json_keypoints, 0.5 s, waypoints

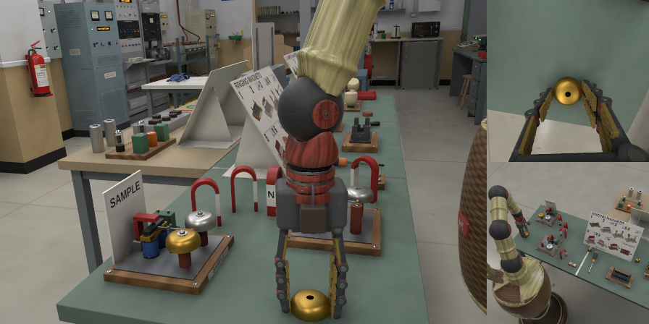R 474 268 20, 0 0 -100, -99 -15 0, 56. Base. Camera 445 798 400, 21 -93 -31, -98 -20 -5
{"arm": {"points": [473.6, 267.6, 140.3, 511.3, 273.2, 20.3, 435.8, 261.8, 20.3]}, "base": [0.0, 0.0, 0.000]}

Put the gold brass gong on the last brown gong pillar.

{"arm": {"points": [473.9, 267.0, 146.3, 506.6, 272.5, 26.2, 440.5, 262.6, 26.4]}, "base": [0.2, 0.8, 0.000]}
